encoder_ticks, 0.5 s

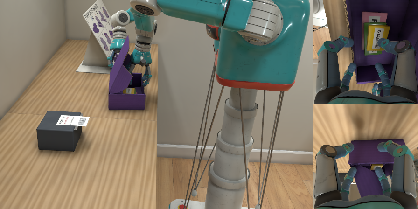R joints 66 44 -74 76 -72 62 69, 508 -147 872, -9 48 -87, -80 49 36, 62, tips 0 -37 123, 38 0 123, 0 38 123, -37 0 123. L joints 101 12 -107 86 -86 57 150, 411 -32 880, 12 2 -99, 54 84 9, 62, tips 0 38 123, 38 0 123, 0 -38 123, -37 0 123. Torso joints 479. Base. Camera 210 1267 1433, 8 -89 -45, -99 -12 6
2796,2553,1207,2909,1225,2751,2836,62,0,-37,123,38,0,123,0,38,123,-37,0,123,3199,2181,833,3024,1071,2702,3752,62,0,38,123,38,0,123,0,-38,123,-37,0,123,479,0,0,2048

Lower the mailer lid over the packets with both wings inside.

2801,2530,1213,2866,1245,2795,2757,62,0,-38,123,38,0,123,0,38,123,-40,0,124,3193,2172,820,3023,1052,2690,3769,62,0,38,124,38,0,125,0,-38,124,-38,0,123,478,0,0,2048
